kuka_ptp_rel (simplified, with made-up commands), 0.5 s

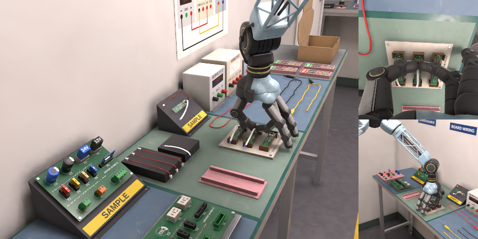R joints -10 60 -40 90 -135 -44 -48, 770 -226 29, 2 -8 -100, -100 -2 -1, 0, tips 0 -12 158, 30 102 173, 0 9 160, -30 101 173. Torso joints 581. Camera 477 637 507, 49 -75 -44, -85 -52 -5

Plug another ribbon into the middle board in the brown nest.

PTP_REL {A1 -0.33, A2 -0.22, A3 -0.46, A4 -0.01, A5 -0.36, A6 -0.53, A7 0.34}
SET_thumb({thumb_x 0.0, thumb_y -10.6, thumb_z 4.9})
SET_index({index_x 0.0, index_y 13.5, index_z -8.7})
SET_middle({middle_x 0.0, middle_y 15.3, middle_z 9.1})
SET_ring({ring_x 0.0, ring_y 16.5, ring_z -10.4})
